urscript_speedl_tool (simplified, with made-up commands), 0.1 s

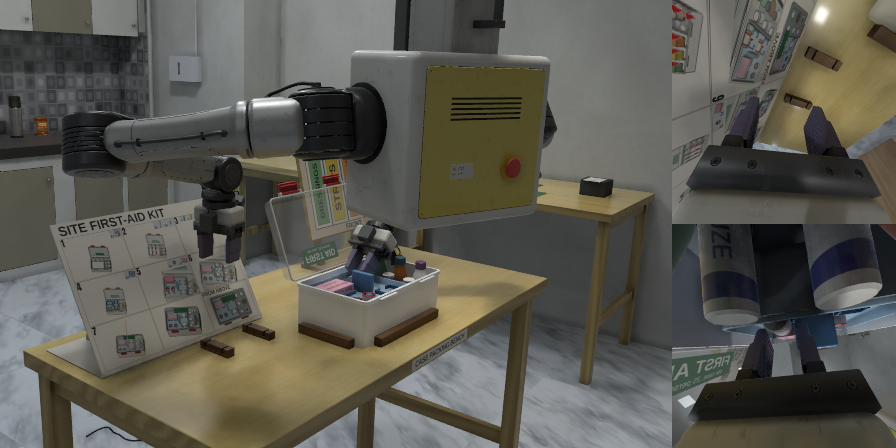R 69 476 1563, -43 71 -56, 79 0 -61, 32. L -233 410 1424, 0 100 0, 90 0 -45, 57. Base. Camera 588, 1 23 97, 100 -3 0

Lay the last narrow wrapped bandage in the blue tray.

right: speedl(in_tool([-0.014, 0.005, -0.091, 0.01, 0.26, -0.26]), a=5)
right: rq_move(168)
left: speedl(in_tool([0.000, 0.000, 0.000, 0.00, 0.00, 0.00]), a=5)
left: rq_move(101)
set_base([0.000, 0.000, 0.00])
